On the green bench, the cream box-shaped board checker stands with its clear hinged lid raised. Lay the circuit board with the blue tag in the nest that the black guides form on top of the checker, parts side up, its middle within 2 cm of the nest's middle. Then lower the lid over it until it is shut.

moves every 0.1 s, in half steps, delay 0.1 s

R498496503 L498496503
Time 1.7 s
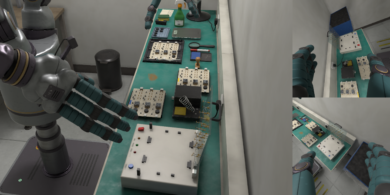C537 R467637429564567536549499413202t500381732i537616735m500616735r463616735e355549490 L527657613503557418411538523202t500620732i537383734m500383734r463383734e429549695

R498498506t500506500i500494500m500494500r500494500
R498500509t500511500i500489500m500489500r500489500 L498498503
Rt500511500i500489500m500489500r500489500
R498496506t500509499i500489499m500489499r500489499
Rt500507499i500489499m500489499r500489499
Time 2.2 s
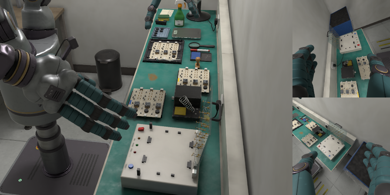C537 R467638429564567536549500413187t500391732i537606735m500606735r463606735e355549490 L527657613503557418411538523202t500620732i537383734m500383734r463383734e429549695

Rt500506500i500489500m500489500r500489500
Rt500506500i500488500m500488500r500488500
Rt500508500i500487500m500487500r500487500
Rt500508500i500488500m500488500r500488500
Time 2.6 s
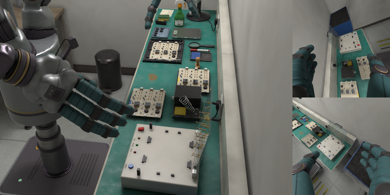C537 R467638429564567536549500413166t500398732i537593735m500593735r463593735e355549490 L527657613503557418411538523202t500620732i537383734m500383734r463383734e429549695

R496494505t500509500i500488500m500488500r500488500
R495492506t500509499i500494500m500494500r500494500
R495492506t500510499i500495500m500495500r500495500
Rt500510499
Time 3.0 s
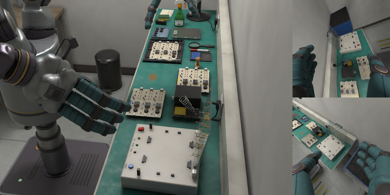C537 R467638430564567536549500413143t500408732i537579734m500579734r463579734e355549490 L527657613503557418411538523202t500620732i537383734m500383734r463383734e429549695

Rt500503500i500499500m500499500r500499500
Rt500507501i500495500m500495500r500495500
Rt500502500i500499500m500499500r500499500
Rt500505500i500498500m500498500r500498500
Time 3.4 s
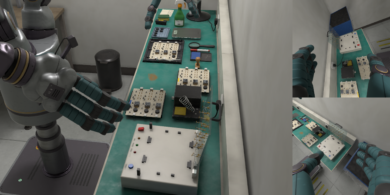C537 R467637430564567536549500413133t500415732i537577734m500577734r463577734e355548490 L527657613503557418411538523202t500620732i537383734m500383734r463383734e429549695

R499496504t500512500i500496500m500496500r500496500
R502500507502502501500t500503500i500501500m500501500r500501500
R511508511503504502500i500502500m500502500r500502500
R523520515506508502500
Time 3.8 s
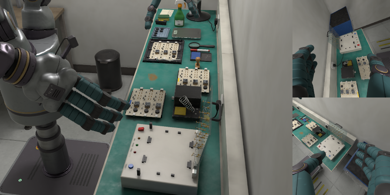C537 R467638430564567536549500413121t500424732i537573734m500573734r463573734e355548490 L527657613503557418411538523202t500620732i537383734m500383734r463383734e429549695

R534530521509512505500
R542538527512514507500
R549544535515516507500
R556552543517520508500e519514489
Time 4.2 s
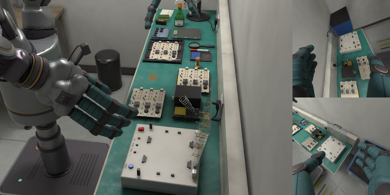C537 R474644433564567536543508410126t500422732i537576734m500576734r463576734e357550489 L527657613503557418411538523202t500620732i537383734m500383734r463383734e429549695

R561562552518524509500e520514487
R566568558521526511500e526516489
R569574568523528513500e532516492
R570580579523530515500e535518491
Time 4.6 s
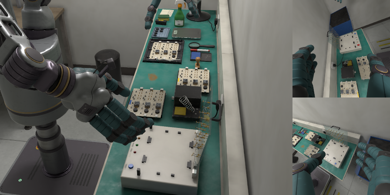C537 R487657443565567536528523407126t500421732i537576734m500576734r463576734e362552487 L527657613503557418411538523202t500620732i537383734m500383734r463383734e428549695

R570584589525532517500e536516492
R569586601527534518500e539518495
R562590610525536519500e542518494
R556590621527538521500e544520499
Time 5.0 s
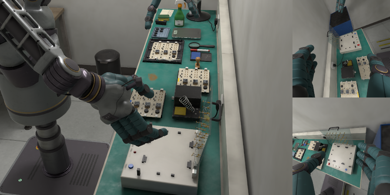C537 R502675459564568535503543410126t500421732i537576734m500576734r463576734e369556485 L527657613503557418411538523202t500620732i537383734m500383734r463383734e428548695

R548588628526538522500e547520498
R540590634526538522500e550522501
R531586640524538521500e552522502
R517584642524538521500e553524503
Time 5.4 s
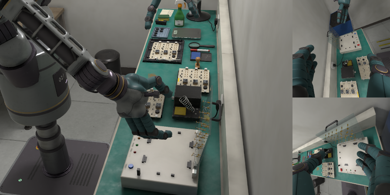C537 R512694484562572532473558423126t500421732i537576734m500576734r463576734e378560485 L527657613503557418411538523202t500620732i537383734m500383734r463383734e428548695

R507578642523538523500e552522505
R496572640521536521500e554524509
R487566639519536522500e554522511
R476562633517534521500
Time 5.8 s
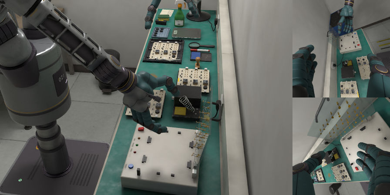C537 R515712512558576529445563445126t500421732i537576734m500576734r463576734e387564486 L527657613503557418411538523202t500620732i537383734m500383734r463383734e428548695

R471552626517532518500
R463550618515532517500
R457542608513530515500e551518522
R453536600512526514500
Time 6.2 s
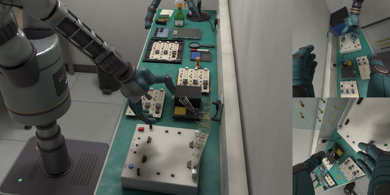C537 R510724537554580524426560468127t500421732i537576734m500576734r463576734e396569487 L527657614503557418411538523202t500620732i537383734m500383734r463383734e428548695

R453528590510524513500e548510529
R453526580509522512500e545510527
R455520569507520510500e541508526
R457516560505518509500e536510522
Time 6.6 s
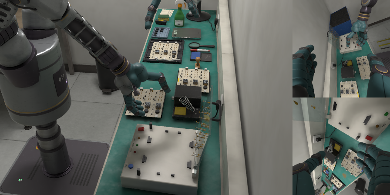C537 R501731555552583520417554488127t500421732i537576734m500576734r463576734e404572491 L527657614503557418411538523202t500620732i537383734m500383734r463383734e428549695

R461510551507516508500e530508520
R466508542505512506500e527506518
R471506531504510505500e522506514
R477502523502508504500e517504513
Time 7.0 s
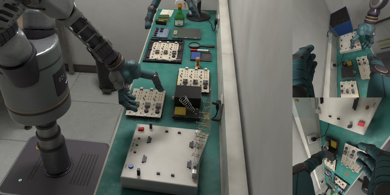C537 R493734566550585517414550500127t500421732i537576734m500576734r463576734e409574494 L527657614503557418411538523202t500620732i537383734m500383734r463383734e428549695

R482502517503506502500e513504510
R490498510
hold
hold
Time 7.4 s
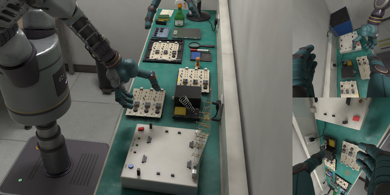C537 R490735569549586516413549505127t500421732i537576734m500576734r463576734e411574495 L527657614503557418411538523202t500620732i537383734m500383734r463383734e428549695

hold
hold
hold
R497498498
hold
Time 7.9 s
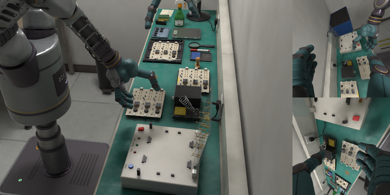C537 R490735570549586516413549505127t500421732i537576734m500576734r463576734e411574495 L527657614503557418411538523202t500620732i537383734m500383734r463383734e428549695

hold
hold
R495510516498502506500
R493524535495506514500
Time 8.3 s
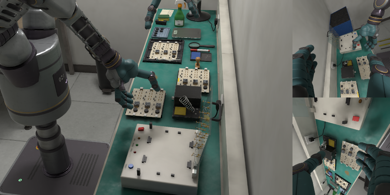C537 R490735569549586516413549505127t500421732i537576734m500576734r463576734e411574495 L527657614503557418411538523202t500620732i537383734m500383734r463383734e428549695

R489540560493508522500e576518571
R487550576491510528500e589526588
R481560584490512533500e597532610 L499496502
R483560588489514534500e595536619 L497496500
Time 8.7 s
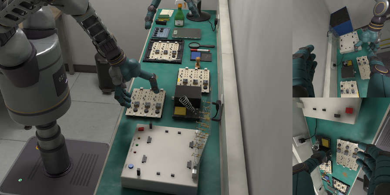C537 R488743579537592511407537508127t500421732i537576734m500576734r463576734e424577507 L527657614503557418411538523202t500620732i537383734m500383734r463383734e428548695

R484558583489512534500e587550607
R483552578490510530500e574562587
R485542559493508522500
R488528539496506515500
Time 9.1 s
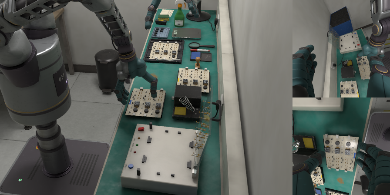C537 R485756595515599502402515514127t500421732i537576734m500576734r463576734e441585528 L527657614503557418411538523202t500620732i537383734m500383734r463383734e428548695

R494512518
R495502504502502501500
hold
R498496496
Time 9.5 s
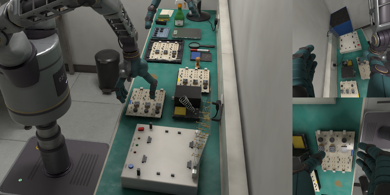C537 R483760601508600499402508517127t500421732i537576734m500576734r463576734e446591533 L527657614503557418411538523202t500620732i537383734m500383734r463383734e428548695

hold
hold
hold
R501496496
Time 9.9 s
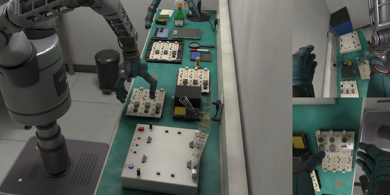C537 R483760601508600500402508517127t500421732i537576734m500576734r463576734e445591532 L527657614503557418411538523202t500620732i537383734m500383734r463383734e428549695

hold
hold
hold
hold
R496516502498500499500
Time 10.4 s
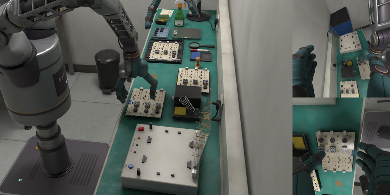C537 R483760601508600500402508517127t500421732i537576734m500576734r463576734e445591532 L527657614503557418411538523202t500620732i537383734m500383734r463383734e428549695

R496534505
R495548506498498499500
R498544503498500499500
R496536499
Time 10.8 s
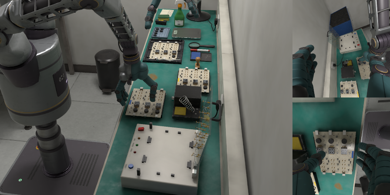C537 R483766601508600499402508517127t500421732i537576734m500576734r463576734e448595535 L527657614503557418411538523202t500620732i537383734m500383734r463383734e428549695

R497526498
R497520498
R498518499
R498510499
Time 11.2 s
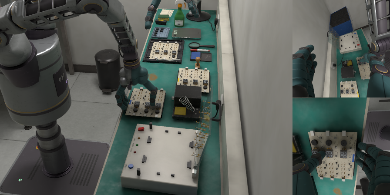C537 R483773602508600498402509517127t500421732i537576734m500576734r463576734e451600537 L527657614503557418411538523202t500620732i537383734m500383734r463383734e428548695

hold
hold
hold
hold
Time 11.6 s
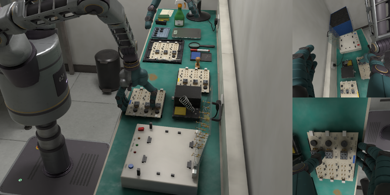C537 R483775602509600498402509517127t500421732i537576734m500576734r463576734e451601538 L527657614503557418411538523202t500620732i537383734m500383734r463383734e428549695

R497498500
R496498502
hold
R496498499
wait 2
Rt500506500i500495500m500495500r500495500
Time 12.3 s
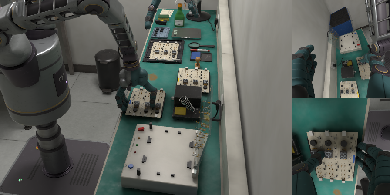C537 R483775602509600498402509517127t500421732i537576734m500576734r463576734e451601538 L527657614503557418411538523202t500620732i537383734m500383734r463383734e428549695

hold
Rt500501500i500495500m500495500r500495500
Rt500502500i500499500m500499500r500499500
Rt500512500i500494500m500494500r500494500
Rt500524499i500488500m500488500r500488500
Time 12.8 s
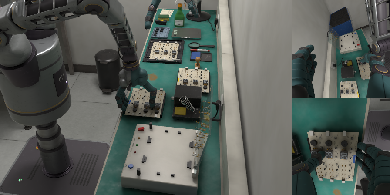C537 R483775602509600498402509517123t500422732i537573734m500573734r463573734e451601538 L527657614503557418411538523202t500620732i537383734m500383734r463383734e428549695

Rt500532497i500484499m500484499r500484499
Rt500529497i500484499m500484499r500484499
Rt500530497i500481499m500481499r500482499
Rt500527497i500482499m500483499r500483499
Rt500526497i500483499m500484499r500484499
Rt500525498i500484499r500485499
Rt500524498i500485499m500485499
Rt500523498
R500494497m500486499r500486499
R498484499
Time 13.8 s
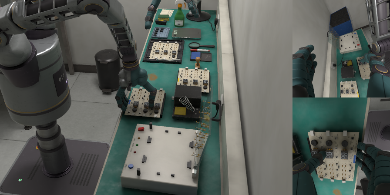C537 R483775602510600498402510517117t500427732i537572734m500572734r463572734e451601538 L527657614503557418411538523202t500620732i537383734m500383734r463383734e428549695

R498466499t500522499i500486500
R498448499m500487500r500487500
R499436494i500487500
R499430489
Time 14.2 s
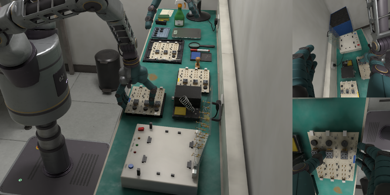C537 R483769602509600498402509517117t500426732i537571734m500571734r463571734e449597537 L527657614503557418410538523202t500620732i537383734m500383734r463383734e428549695

R500436487
R501450488t500524498i500486499m500486499r500487499
R499470492
hold
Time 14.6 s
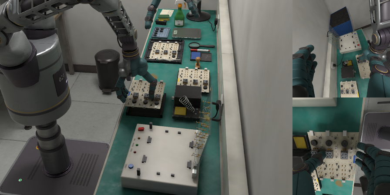C537 R483758600509600498402509517117t500426732i537571735m500571735r463571735e444588533 L527657614503557418411538523202t500620732i537383734m500383734r463383734e428549695

hold
hold
R501486478
R504476455e484494462
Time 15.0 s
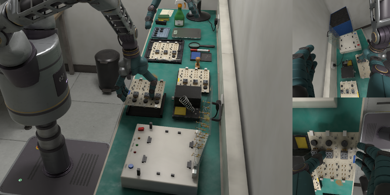C537 R483756599508600498402509517117t500426732i537571734m500571734r463571734e444587533 L527657614503557418411538523202t500620732i537383734m500383734r463383734e428549695

R510466425
R512462406
R516462391501502498500
R515466388
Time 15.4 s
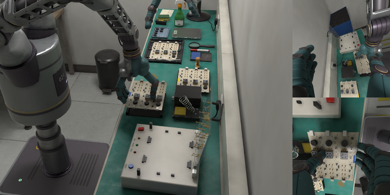C537 R485751587509600498402509517117t500426732i537571734m500571734r463571734e438583523 L527657614503557418411538523202t500620732i537383734m500383734r463383734e428548695

R516474387
R519480386
R519488386498502499500e465508440
R519494386
